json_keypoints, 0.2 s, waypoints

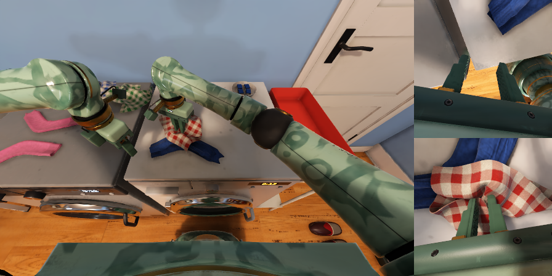R 503 103 893, -1 1 -100, 41 91 0, 16. L 382 242 944, -1 -1 -100, -47 -88 2, 44. Base. Head 0 54. Camera 167 0 1295, 58 0 -81, 0 -100 0
{"right": {"points": [504.0, 102.5, 1012.8, 495.4, 87.1, 892.7, 510.2, 119.7, 892.8]}, "left": {"points": [383.0, 243.6, 1063.9, 366.9, 213.6, 944.4, 397.2, 270.2, 943.4]}, "base": [0.0, 0.0, 0.000], "head": [0.000, 0.948]}

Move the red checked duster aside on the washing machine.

{"right": {"points": [503.4, 102.2, 1012.5, 496.6, 90.5, 892.4, 508.2, 115.8, 892.5]}, "left": {"points": [383.2, 243.0, 1063.3, 366.9, 213.2, 943.8, 397.7, 269.5, 942.8]}, "base": [0.1, 0.0, 0.000], "head": [0.012, 0.941]}
